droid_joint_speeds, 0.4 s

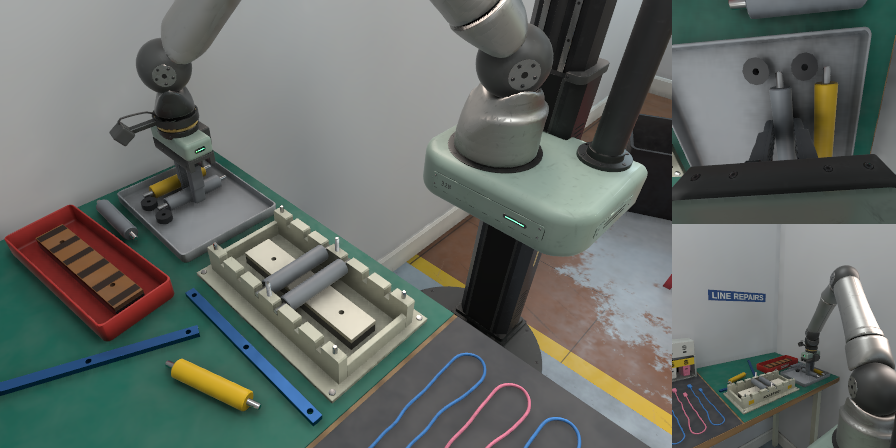R joints 40 39 8 99 -7 42 -30, 485 -303 19, 0 0 -100, 2 -100 0, 23. Torso joints 462. Base. Camera 786 392 539, -52 -57 -64, -73 68 -1

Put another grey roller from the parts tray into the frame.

[0.00, -0.02, 0.00, 0.00, 0.00, 0.03, 0.00, 1.00, 0.000, 0.000, 0.000, 0.000]
